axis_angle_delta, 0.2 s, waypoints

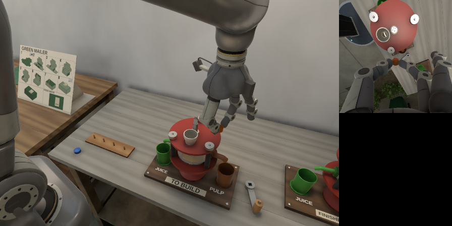R 491 -246 302, 2 0 -100, 97 -24 2, 14, tips 0 -19 176, 30 99 175, 0 18 178, -30 95 176. Base. Camera 96 -404 658, 60 51 -61, 63 -78 -3

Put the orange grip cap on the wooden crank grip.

position: 0.6 -5.5 -3.7; rotation: -0.12 0.01 -0.99 4.0; gripper: 0.0; thumb: 0.0 0.8 -0.3; index: 0.0 0.0 0.0; middle: 0.0 -1.2 -0.4; ring: 0.0 -0.1 0.0
base: 0.0 0.0 0.0
